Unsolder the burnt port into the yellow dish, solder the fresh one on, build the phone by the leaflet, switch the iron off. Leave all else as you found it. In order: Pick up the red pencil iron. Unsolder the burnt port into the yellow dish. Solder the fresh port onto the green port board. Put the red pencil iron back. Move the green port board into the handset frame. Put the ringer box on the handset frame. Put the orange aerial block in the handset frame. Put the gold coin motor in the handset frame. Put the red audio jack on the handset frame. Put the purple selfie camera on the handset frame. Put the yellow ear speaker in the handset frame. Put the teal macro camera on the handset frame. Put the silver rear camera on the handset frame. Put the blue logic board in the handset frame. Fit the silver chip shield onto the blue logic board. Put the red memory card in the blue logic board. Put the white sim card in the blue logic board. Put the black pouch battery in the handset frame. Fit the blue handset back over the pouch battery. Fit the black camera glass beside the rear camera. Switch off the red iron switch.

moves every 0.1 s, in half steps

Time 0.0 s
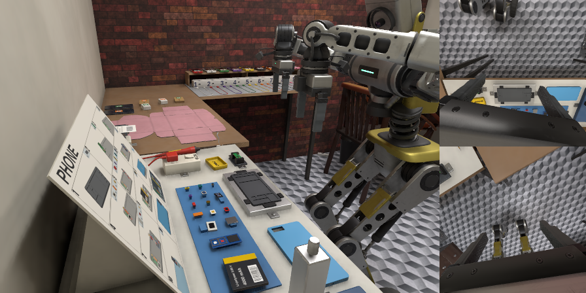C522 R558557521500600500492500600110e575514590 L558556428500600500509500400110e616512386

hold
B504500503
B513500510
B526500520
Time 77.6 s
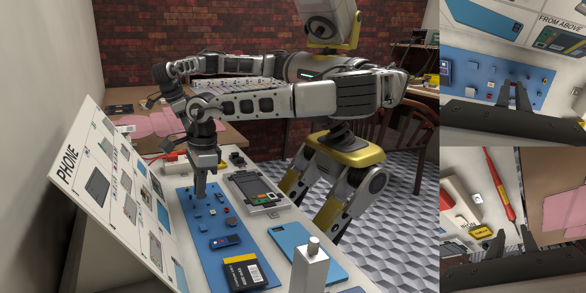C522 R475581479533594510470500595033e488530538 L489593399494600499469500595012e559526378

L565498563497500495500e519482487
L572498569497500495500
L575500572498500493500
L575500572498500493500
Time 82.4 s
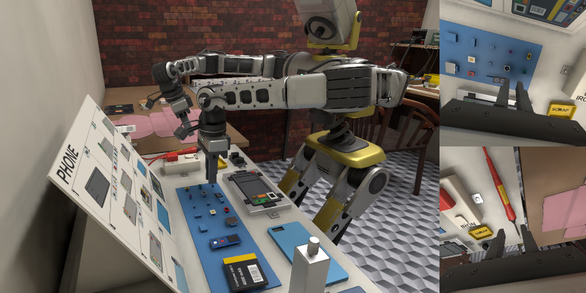C522 R475581479533594510469500595033e488530538 L492591412497600497469502595014e558523380

L419496444502500507500e475508523
L440498459500500506500
L461498475
L482500490500502503500
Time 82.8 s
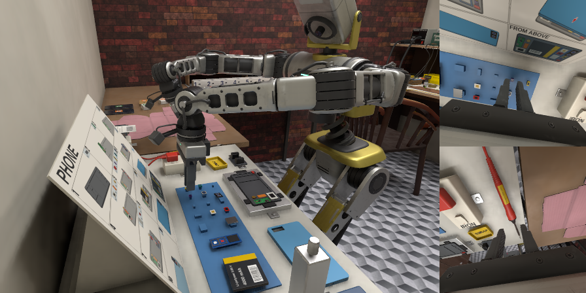C522 R475581479533594510469500595033e488530538 L481591404494600498469500595014e553525384

hold
L500500500
hold
hold
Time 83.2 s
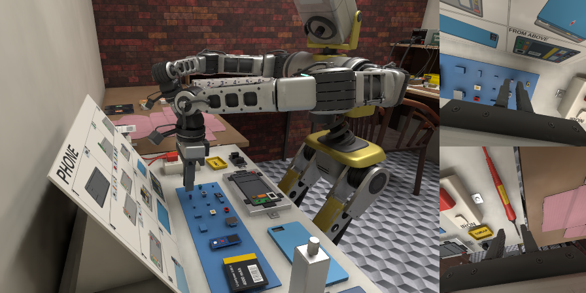C522 R475581479533594510470500595033e488530538 L481591404493600498469500595014e553526384

L500500500
hold
hold
L503508500
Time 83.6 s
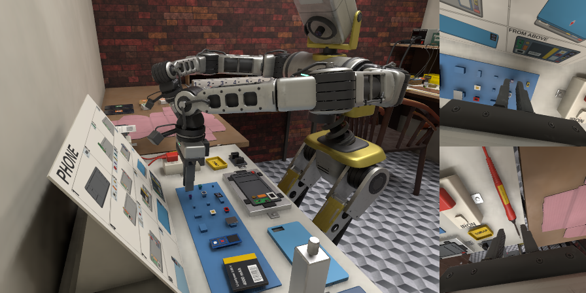C522 R475581479533594510470500595033e488530538 L481591404493600498469500595014e553526384

L503516500499502502500
L503522500
L500520500
L500516500
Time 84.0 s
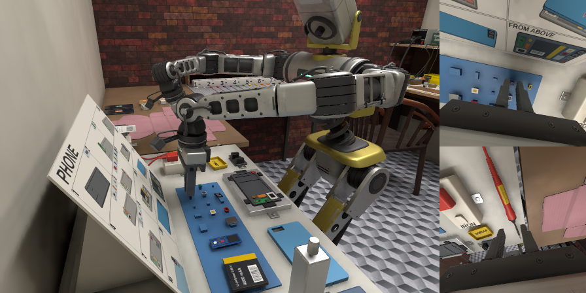C522 R475581479533594510469500595033e488530538 L481595404492600497470500595014e553527384

L500512500
L500510500
L500508500
hold
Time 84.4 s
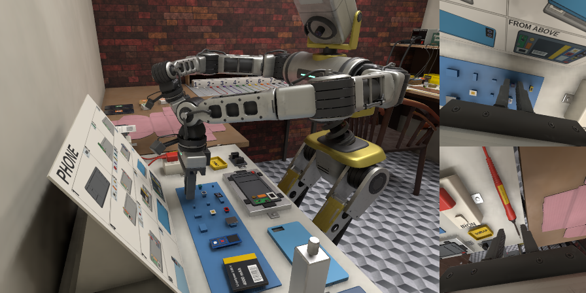C522 R475581479533594510469500595033e488530538 L481597404492600497470500595014e553529384

hold
L500500500500500500497
hold
L500500500500500500497
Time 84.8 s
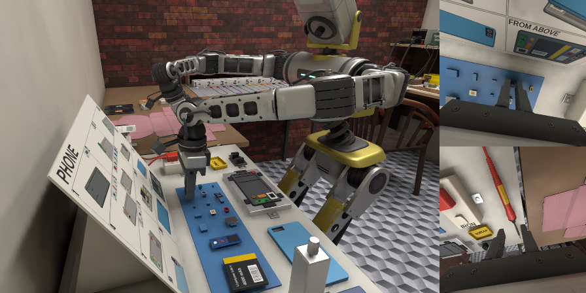C522 R475581479533594510470500595033e488530538 L481597404492600497470500595007e553529384

hold
L500500500500500500497
hold
hold
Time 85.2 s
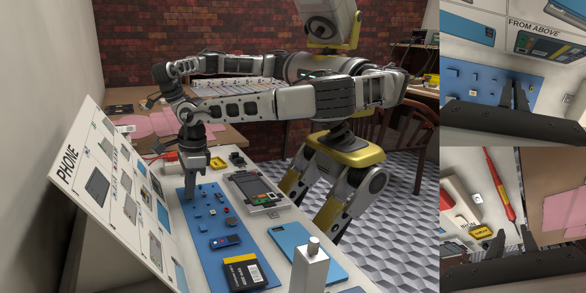C522 R475581479533594510470500595033e488530538 L481597404492600497470500595006e553529384

hold
L500494500
L502488501
L505480504
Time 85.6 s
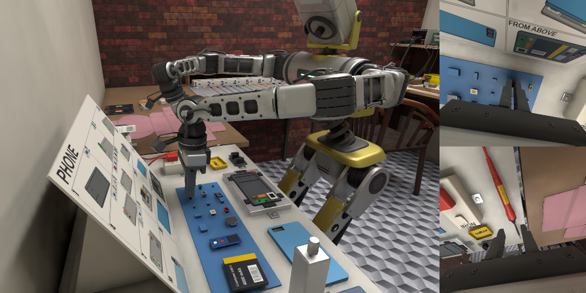C522 R475581479533594510470500595033e488530538 L481595404492600497470500595006e553528384

L513478509
L538484527500500497500
L565492545498498496500e523478480
L583498557497498495500e525476480
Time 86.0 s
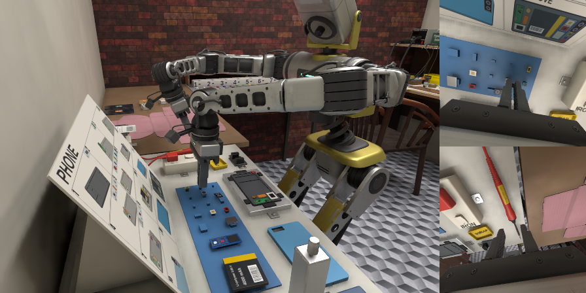C522 R475581479533594510470500595033e488530538 L489592410494600497470501595006e556525381

L589498563497500495500e523480483
L590500564498500493500e515488489
L590500564498498493500e511486493
L586500560498498493500e506484500
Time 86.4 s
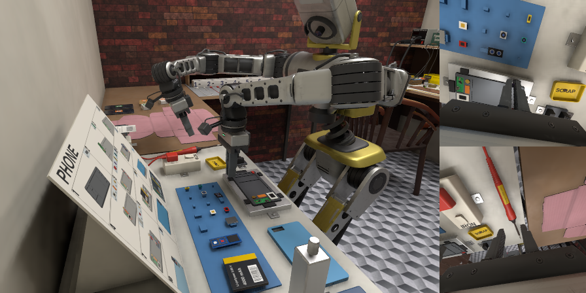C522 R475581479533594510470500595033e488530538 L510592425498600494469505595006e560521378

Re499494502 L577500555498500493500e500488503
L557500541
L536500526500500497500
L517502511
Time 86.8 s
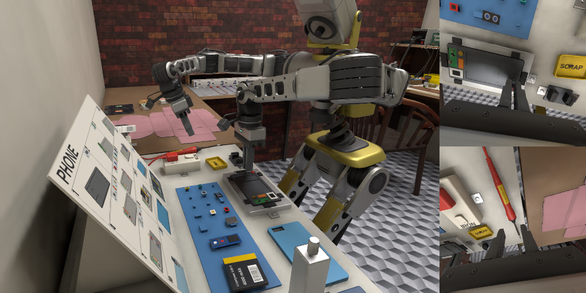C522 R475581479533594510470500595033e488529538 L521592432501600493469507595006e560519378

hold
hold
hold
hold
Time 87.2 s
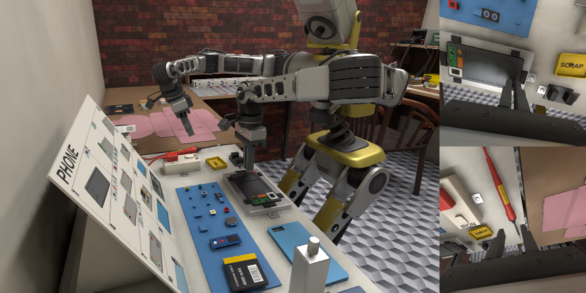C522 R475581479533594510469500595033e488529538 L521592432501600493469507595006e560519378

hold
hold
L500506500
L499512502502500501500
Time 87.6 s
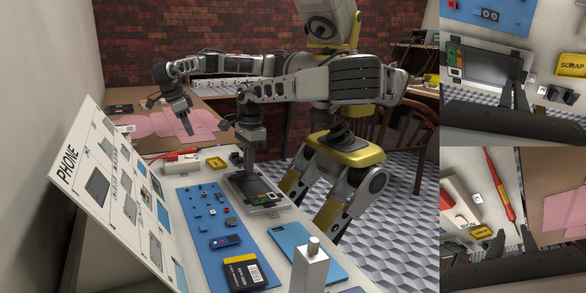C522 R475581479533594510469500595033e488529538 L521593432501600494469506595006e560520378

L499514502
L500510500
L500508500
L500506500
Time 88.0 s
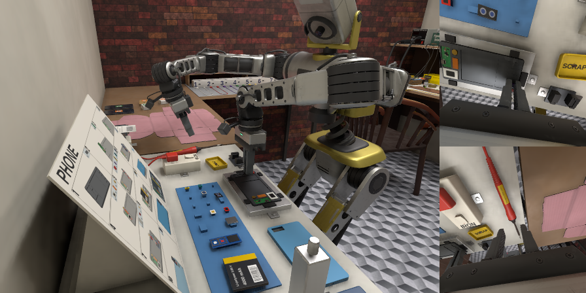C522 R475581479533594510469500595033e488529538 L521595433500600494469506595006e560521378

hold
L497502500
L496504502
L493504502
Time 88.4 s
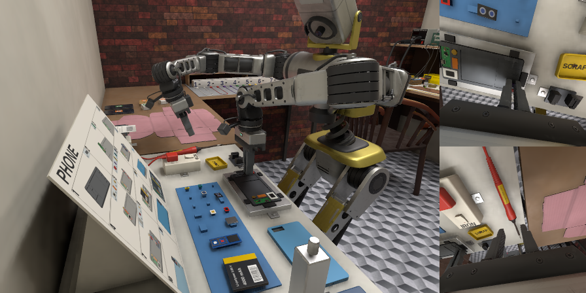C522 R475581479533594510469500595033e488529538 L521595433501600494469506595006e560521378

hold
L494504500
hold
L497504500500500503506
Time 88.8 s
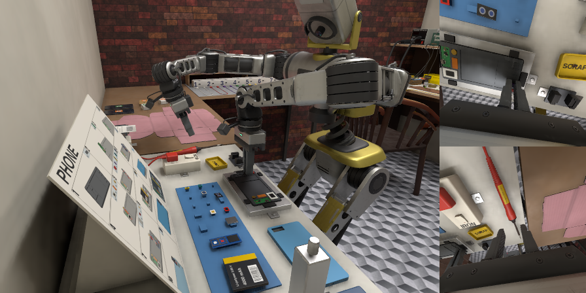C522 R476581479533594510469500595033e488529538 L521595433501600494469506595006e559521379

hold
hold
hold
hold
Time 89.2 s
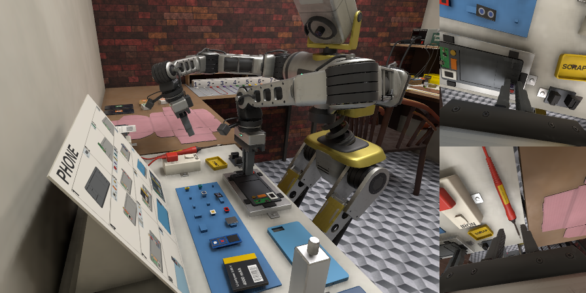C522 R475581479533594510470500595033e488529538 L521595433500600494469506595012e559521378

hold
hold
hold
hold
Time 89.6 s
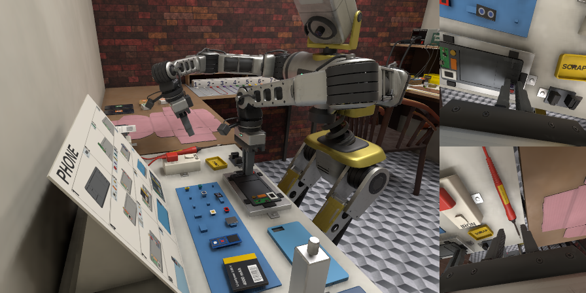C522 R475581479533594510470500595033e488529538 L521595433500600494469506595012e559521378

L497496500
L497490500
L493486496
L481486492
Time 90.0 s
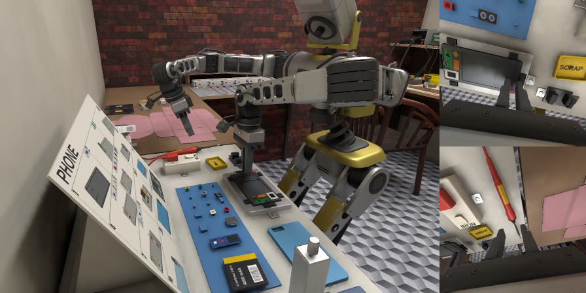C522 R475581479533594510470500595033e488529538 L519593432500600494469506595012e560521378

L454490479502500501500
L431494470503500503500
L415496461502500504500e484508513
L407496458502500504500e479506519
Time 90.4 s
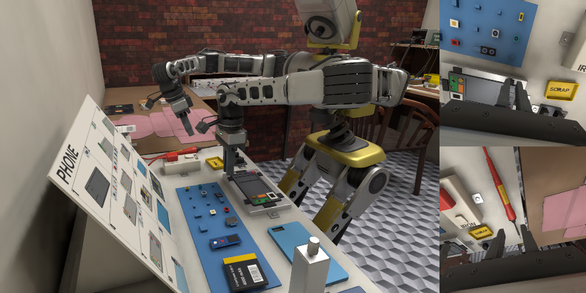C522 R475581479533594510469500595033e488529538 L507592427499600495469504595012e558522380

L403496457502500507500e476508522
L404496458502500507500e472512526
L410496460e471514531
L421496464502500504500e470514532
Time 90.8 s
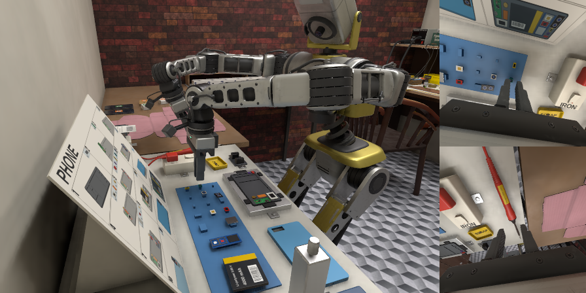C522 R475581479533594510469500595033e488529538 L484591417495600497469501595012e552524386

L443496475502500504500
L465498486
L482500493
L494500498
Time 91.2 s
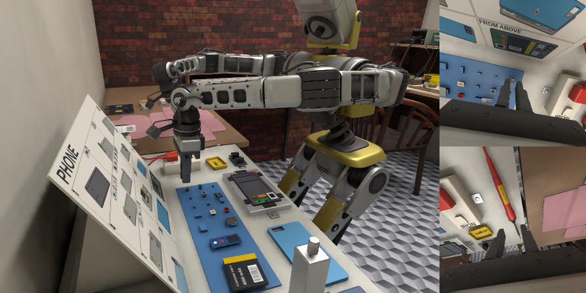C522 R475581479533594510469500595033e488529538 L478591414494600498469500595012e548526390

hold
hold
hold
hold
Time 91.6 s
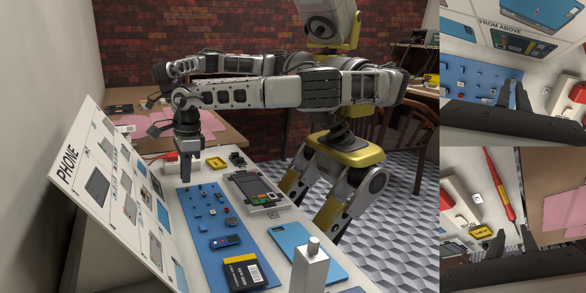C522 R475581479533594510470500595033e488529538 L478591414494600498469500595012e548526390

hold
L500508500500500503500
L500516500
L501522498
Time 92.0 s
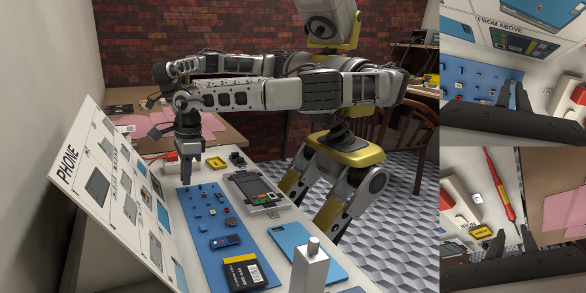C522 R475581479533594510469500595033e488529538 L478593414492600498469500595012e548527389

L500520500
L500516500
L500512500
L500510500
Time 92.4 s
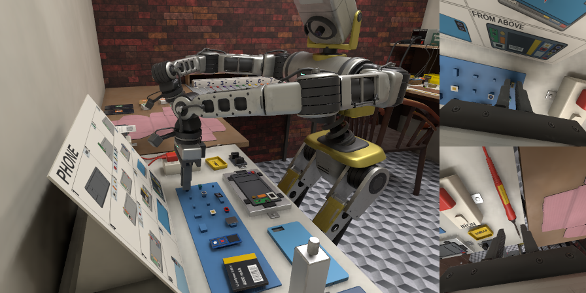C522 R475581479533594510469500595033e488529538 L478596413492600498469500595012e548529389

L500508500
hold
hold
L500500500500500500497
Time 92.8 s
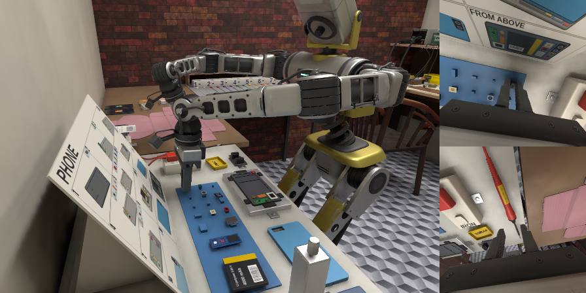C522 R475581479533594510470500595033e488529538 L478597413492600498469500595012e548529389

hold
L500500500500500500497
hold
hold
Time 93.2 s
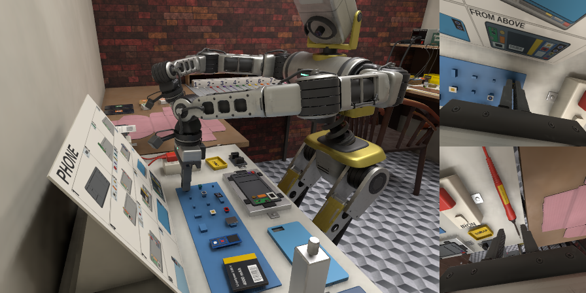C522 R475581479533594510470500595033e488529538 L478597413493600498469500595005e548529389

hold
L500494500
L502488501500500500509
L506480502
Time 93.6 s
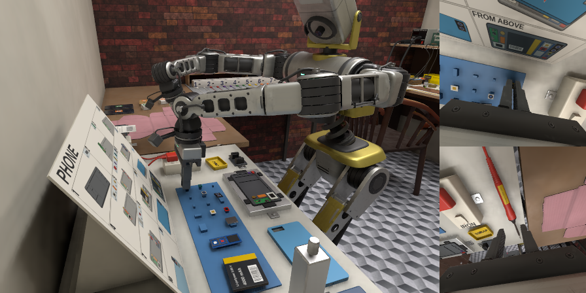C522 R475581479533594510470500595033e488529538 L478595414492600498469500595005e548529389

L513480506
L537484516500500497500e514482483
L562492526498500496500e525476474
L582496536497500495500e526478472
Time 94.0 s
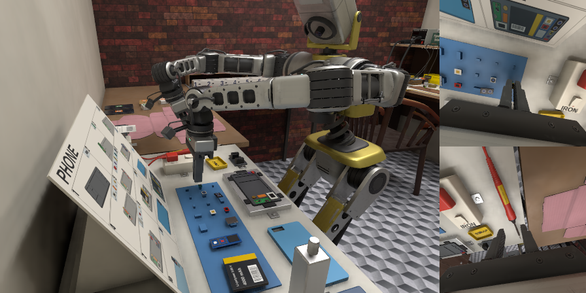C522 R475581479533594510470500595033e488529538 L488592418494600497469501595005e552525385

L591498541498500493500e529480472
L594500541498500493500
L594500541497500492500
L588500538497500492500
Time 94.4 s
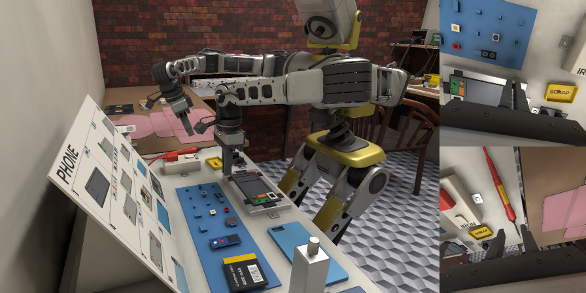C522 R475581479533594510470500595033e488529538 L508592427499600494469505595005e557521380

L576500534497500495500
L555500525498500496500
L534500516e502492501
L515500507500500497500
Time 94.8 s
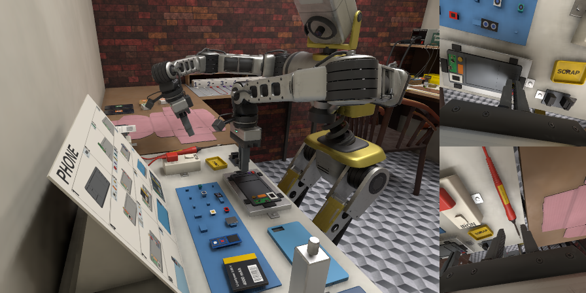C522 R475581479533594510470500595033e488529538 L518592431501600493469507595005e559520379

hold
L500500500
hold
hold
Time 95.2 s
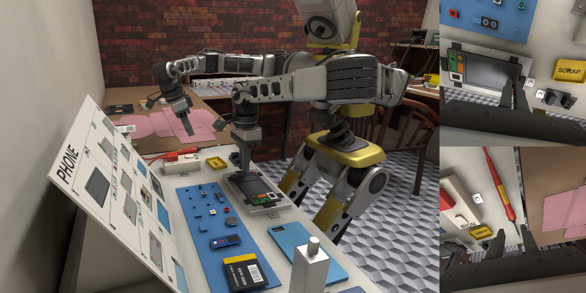C522 R475581479533594510469500595033e488529538 L518592431501600493470507595005e559520379

hold
hold
hold
L500508500
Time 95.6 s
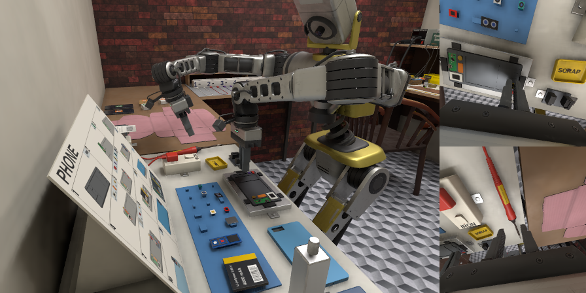C522 R475581479533594510469500595033e488529538 L518592431501600493470507595005e559520379

L499514502503498500500
L499514502
L498510499
L500508500
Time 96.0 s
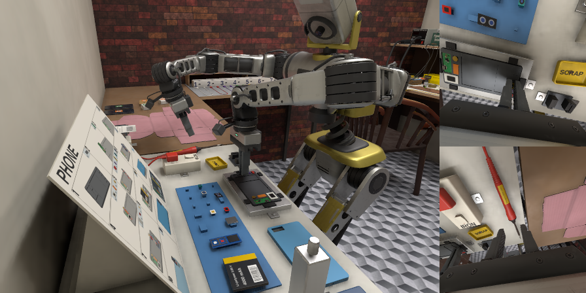C522 R475581479533594510470500595033e488529538 L518595432502600494469506595005e559521379

L500506500
hold
L497502500
L496500502
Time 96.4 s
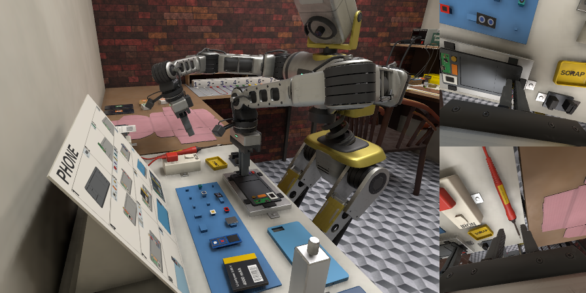C522 R475581479533594510470500595033e488529538 L518595432502600494469506595005e559522379

L493500502
hold
L496500502
hold
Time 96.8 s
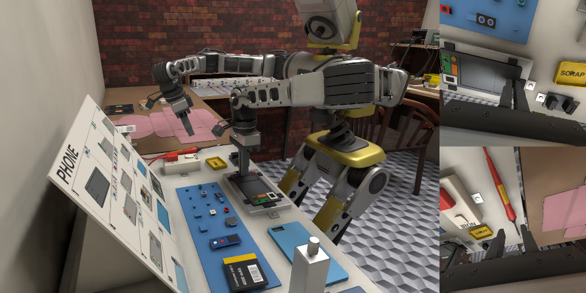C522 R475581479533594510469500595033e488529538 L518595432502600494469506595005e558522379

L496500502502500501510
L496500502502500501505
hold
hold
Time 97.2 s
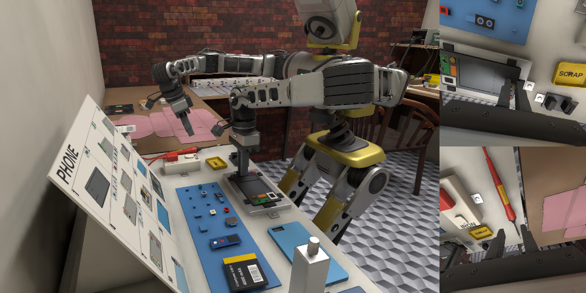C522 R475581479533594510470500595033e488529538 L517595432502600495469506595010e558522379

hold
hold
L501494498
L500488500
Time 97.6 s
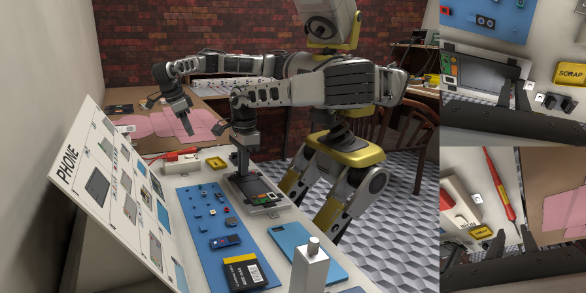C522 R475581479533594510470500595033e488529538 L517595432502600495469506595010e558522379

L493486496
L481488492499500502507
L457490479500500503500
L435492468502500504500
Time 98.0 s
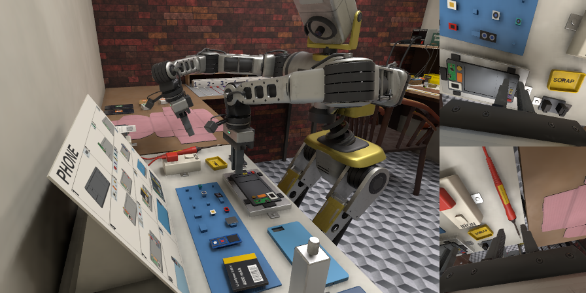C522 R475581479533594510470500595033e488529538 L511592429500600495469505595017e558521379

L419496460502500507500e491504508
L411494456503500508500e488504511
L414494456503502508500e481508516
L425496462502502507500e480512517
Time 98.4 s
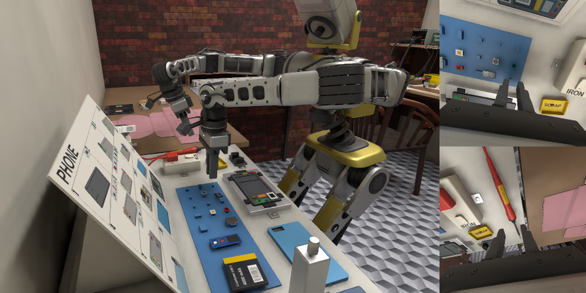C522 R475581479533594510470500595033e488529538 L493591419495600497469501595017e555523382

L444496473500500506500e485510514
L466496484502500504500e488504511
L485498493
hold
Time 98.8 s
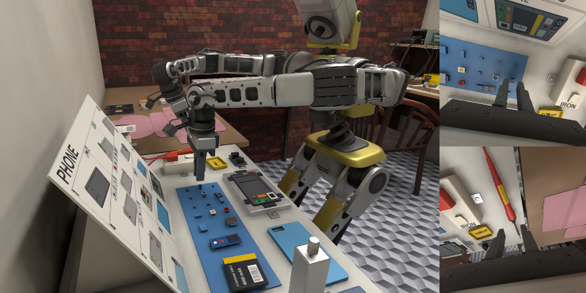C522 R475581479533594510469500595033e488529538 L486590416493600498469500595017e553524384

hold
hold
hold
hold
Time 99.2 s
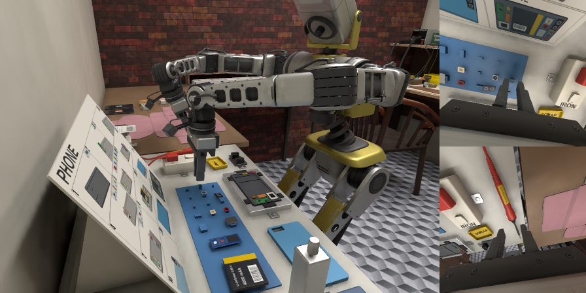C522 R475581479533594510470500595033e488529538 L486591416493600498469500595017e553524384

L500508500
L500516500498500499500
L500522500
L500520500
